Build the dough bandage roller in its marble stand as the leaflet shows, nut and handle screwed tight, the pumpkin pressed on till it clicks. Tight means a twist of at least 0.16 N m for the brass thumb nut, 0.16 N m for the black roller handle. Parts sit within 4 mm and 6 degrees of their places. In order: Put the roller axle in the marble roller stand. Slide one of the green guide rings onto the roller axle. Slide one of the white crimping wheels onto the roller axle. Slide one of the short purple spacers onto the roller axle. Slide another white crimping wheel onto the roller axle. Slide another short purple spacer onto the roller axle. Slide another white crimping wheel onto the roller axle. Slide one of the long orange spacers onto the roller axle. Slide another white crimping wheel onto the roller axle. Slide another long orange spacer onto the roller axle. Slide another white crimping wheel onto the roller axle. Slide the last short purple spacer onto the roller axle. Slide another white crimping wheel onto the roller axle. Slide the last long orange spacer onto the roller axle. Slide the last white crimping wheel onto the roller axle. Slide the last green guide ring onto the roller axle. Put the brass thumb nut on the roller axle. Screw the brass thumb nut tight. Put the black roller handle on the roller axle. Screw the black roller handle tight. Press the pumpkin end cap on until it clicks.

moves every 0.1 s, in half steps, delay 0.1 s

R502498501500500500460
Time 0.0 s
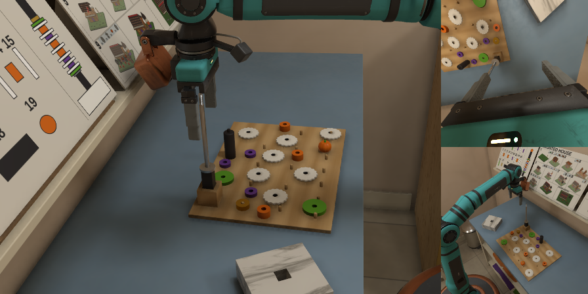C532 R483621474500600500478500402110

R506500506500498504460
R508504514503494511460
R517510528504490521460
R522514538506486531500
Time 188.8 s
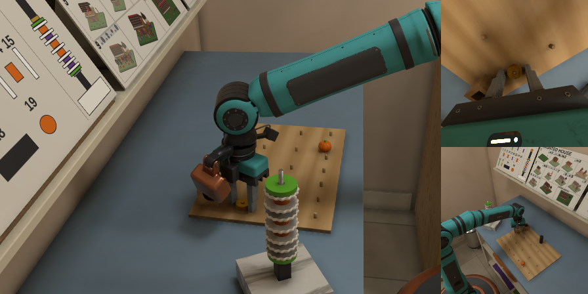C532 R498682490500600500577500436042

R502498501500500500460
R502498501500500500460
hold
hold
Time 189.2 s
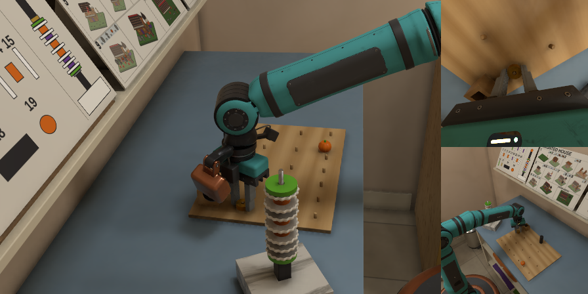C532 R498682490500600500577500436028

hold
R503476499
R504450497
R507416483499490502500
R510394466499480502500
R514382446500466500500
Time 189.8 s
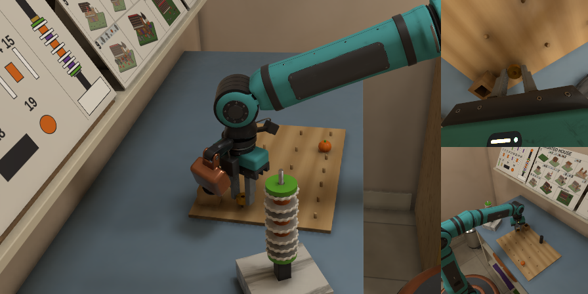C532 R498676490500600500578500437028

R516378434500460500500
R519380426500454500500
R521382422498454499500
R521384422498452499500
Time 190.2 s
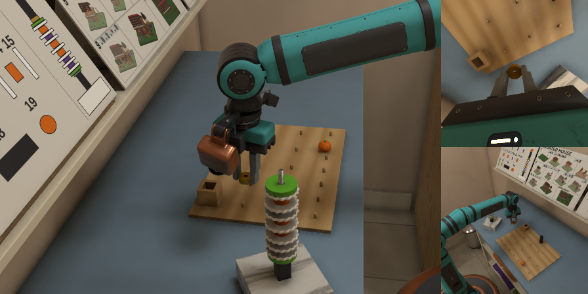C532 R501657480499600501589501455028

R522384420498452499500
R523386419500452500500
R523390414500452500500
R523396410500452500500
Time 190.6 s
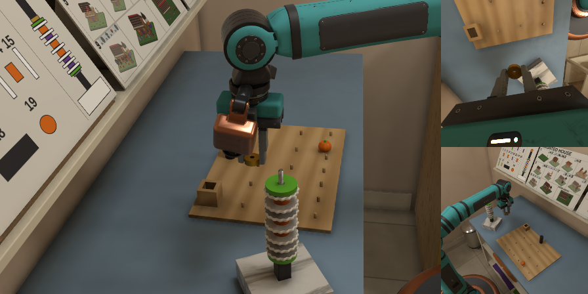C532 R504637467499600500598501481028

R524402404498452499500
R528414397498452499500
R530428389498454499500
R529452390498462499500
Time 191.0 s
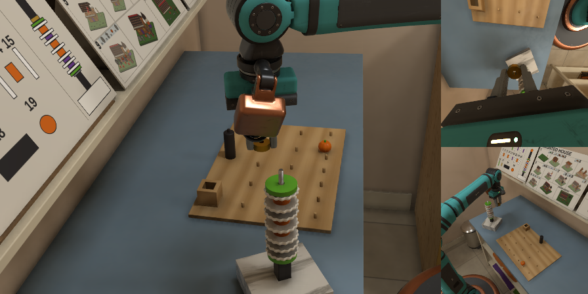C532 R508621451499600500600501509028

R527476398498470499500
R521494418498480499500
R515504440500486500500
R511504465
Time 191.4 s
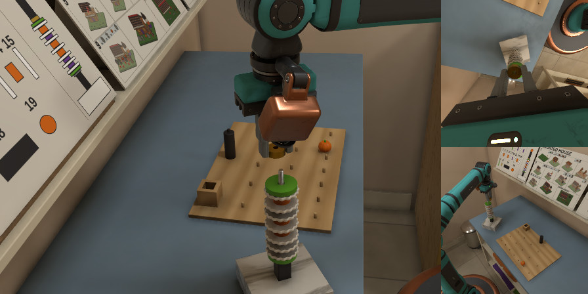C532 R513615434499600500596500528028

hold
hold
hold
hold
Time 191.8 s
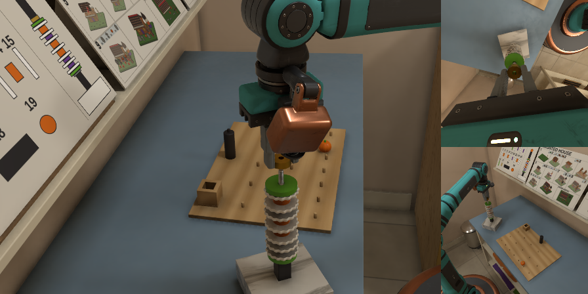C532 R514616430499600500595501531028

R502502501
R502508501498500499500
R502514501
R501518503
R501520503500500500500
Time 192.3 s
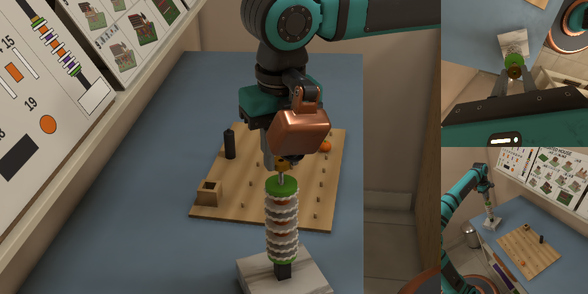C532 R514617429500600500595500531028

R503522502
R503524502
R503522502
R502514501
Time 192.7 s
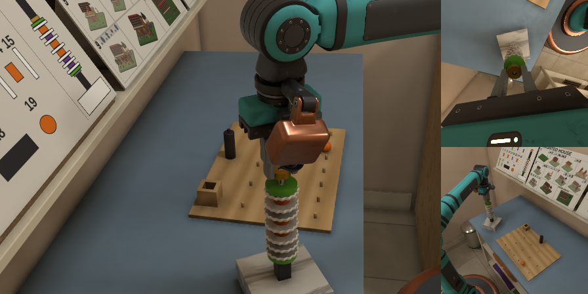C532 R514621430500600500595500531028

hold
hold
R502500501500544500500
R502500501500590500500
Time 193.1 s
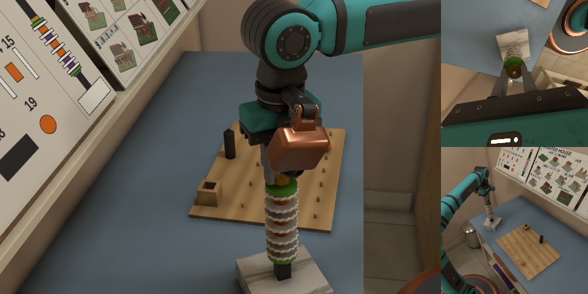C532 R514623430500600500595500531028

R502500501500626500500
R503500502500636500500
R503500502500638500500
R503500502500640500500
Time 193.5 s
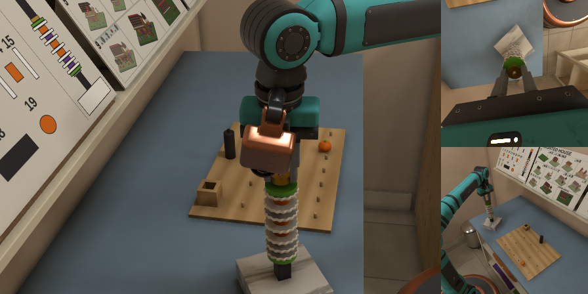C532 R513623430500600500597500474028

R502500501500640500500
R502500501500640500500
R502500501502640501500
R502500501502640501500
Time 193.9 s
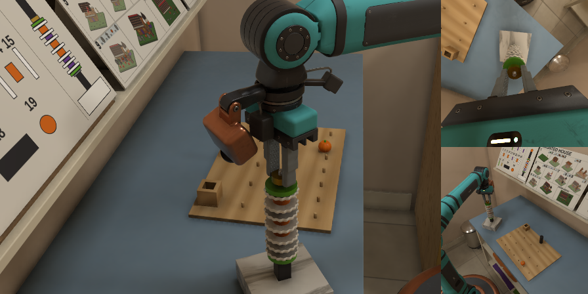C532 R513623430500600500548500412027

R503500502502640501500
R503500502500638500500
R503500502500638500500
R502500501500638500500
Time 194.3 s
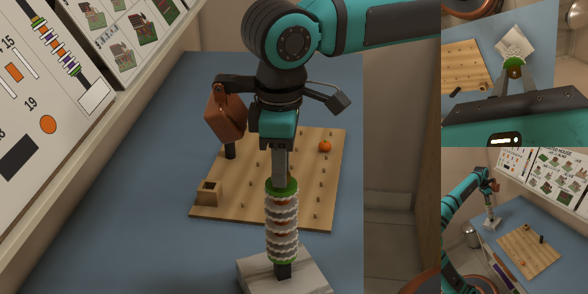C532 R514623430500600500470500405027

R502500501500640500500
R502500501500640500500
R502500501500640500500
R502500501500640500500
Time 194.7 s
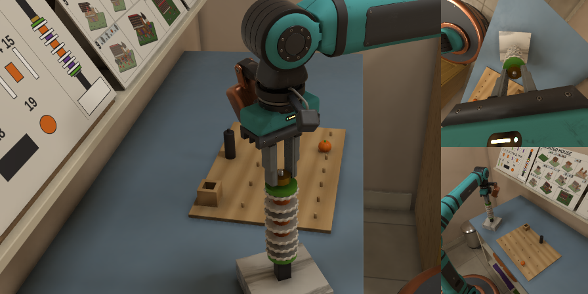C532 R513624430500600500411500455027

R502500501500640500500
R502500501500640500500
R503500502500638500500
R503500502500632500500
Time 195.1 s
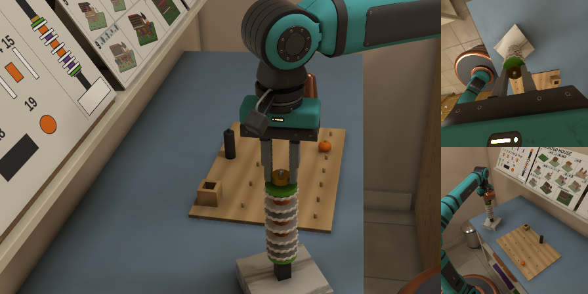C532 R513624430500600500406500533027

R503500502500594500500
R502500501500552500500
hold
hold
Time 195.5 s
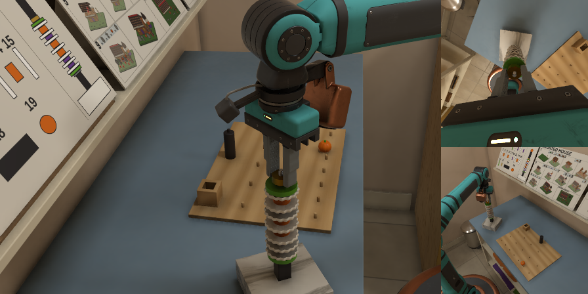C532 R514624430500600500441500581027

hold
R502500501500500500514
R502500501500500500513
hold
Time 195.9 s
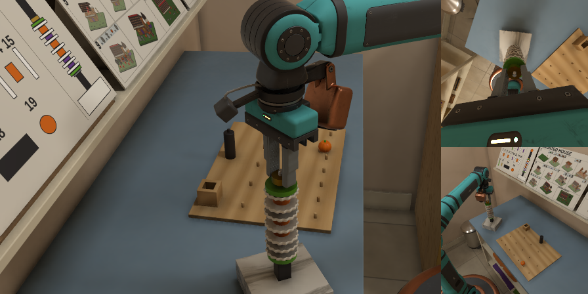C532 R514624430500600500442500582035

hold
R503496502500492500500
R503496502500454500500
R503496502500410500500
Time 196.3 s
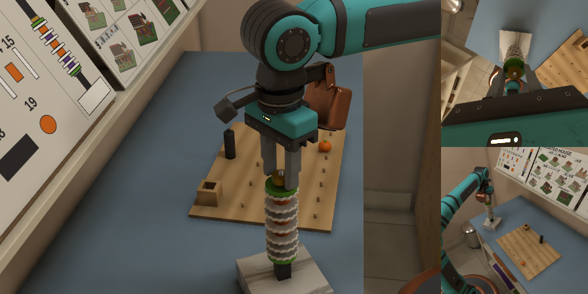C532 R513624430500600500441500580040

R503498502500376500500
R502498501500362500500
R502498501500358500500
R502496501500358500500
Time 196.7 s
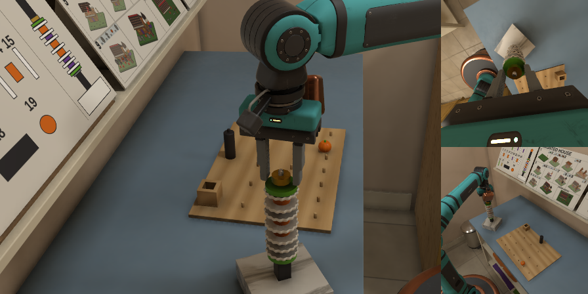C532 R514624430500600500403500525040

R503496502500358500500
R503496502500358500500
R503498502500358500500
R502498501499358502500
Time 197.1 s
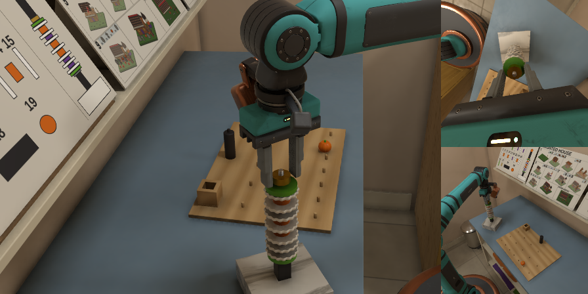C532 R514624430500600501416501446040

R502498501499358502500
R502496501499358502500
R503496502500358500500
R503498502500358500500
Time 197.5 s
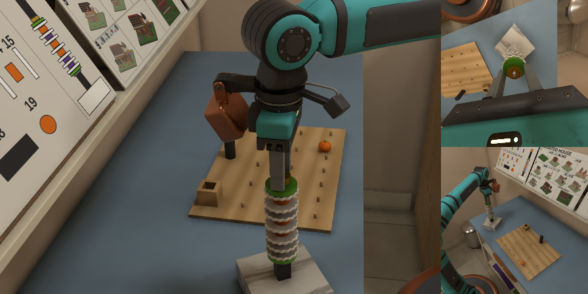C532 R513624430500600500483500402040

R503498502500358500500
R502498501500358500500
R502496501500358500500
R502496501500358500500
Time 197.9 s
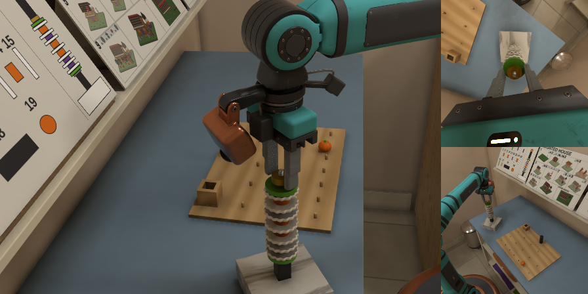C532 R514624430500600500561500420040

R503496502498358499500
R503498502498358499500
R503498502500360500500
R502498501500360500500
